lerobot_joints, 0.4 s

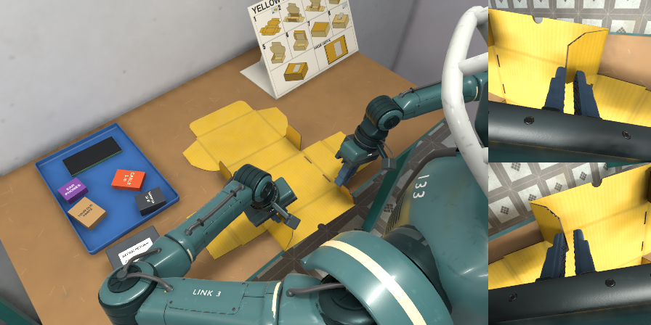R joints 66 51 -89 122 73 -64 70, 352 -109 87, 1 33 -94, -1 94 33, 12. L joints 65 46 -90 117 74 -61 64, 361 79 77, -1 -39 -92, 10 91 -39, 12. Torso joints 479. Base. Camera 3 415 879, 52 -34 -78, -55 -83 -1
{"right_j1.pos": 65.7, "right_j2.pos": 50.6, "right_j3.pos": -89.3, "right_j4.pos": 121.8, "right_j5.pos": 73.1, "right_j6.pos": -64.3, "right_j7.pos": 70.4, "right_grip.pos": 11, "left_j1.pos": 64.8, "left_j2.pos": 45.9, "left_j3.pos": -89.8, "left_j4.pos": 117.1, "left_j5.pos": 74.5, "left_j6.pos": -60.6, "left_j7.pos": 64.0, "left_grip.pos": 11, "t1.pos": 479.1, "forward.pos": 0.0, "left.pos": 0.0, "turn_left.pos": 0.0}

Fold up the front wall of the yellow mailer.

{"right_j1.pos": 76.1, "right_j2.pos": 44.5, "right_j3.pos": -92.0, "right_j4.pos": 127.7, "right_j5.pos": 74.4, "right_j6.pos": -86.3, "right_j7.pos": 83.3, "right_grip.pos": 45, "left_j1.pos": 71.8, "left_j2.pos": 34.6, "left_j3.pos": -93.2, "left_j4.pos": 110.1, "left_j5.pos": 74.9, "left_j6.pos": -67.1, "left_j7.pos": 44.0, "left_grip.pos": 64, "t1.pos": 479.5, "forward.pos": 0.0, "left.pos": 0.0, "turn_left.pos": 0.0}
